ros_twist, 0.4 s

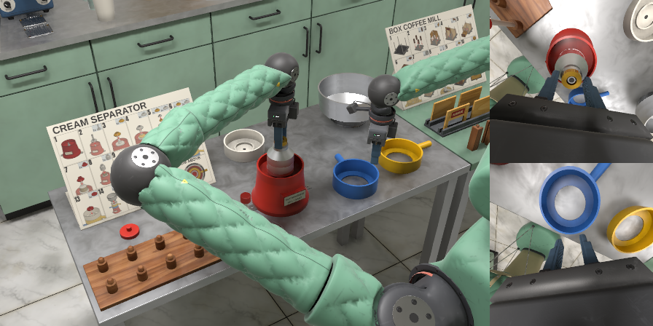R 599 -150 132, 0 0 -100, 66 -75 0, 32. L 712 97 212, 0 0 -100, 72 -69 0, 46. Base. Camera -319 736 1046, 71 -36 -60, -48 -88 -3

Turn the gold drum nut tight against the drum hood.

right_twist: {linear: {x: 0.000, y: 0.000, z: 0.000}, angular: {x: 0.00, y: 0.00, z: 0.00}}
right_gripper: {position: 0.032}
left_twist: {linear: {x: -0.001, y: 0.000, z: 0.001}, angular: {x: 0.00, y: 0.00, z: 1.64}}
left_gripper: {position: 0.046}
cmd_vel: {linear: {x: 0.000, y: 0.000}, angular: {z: 0.000}}
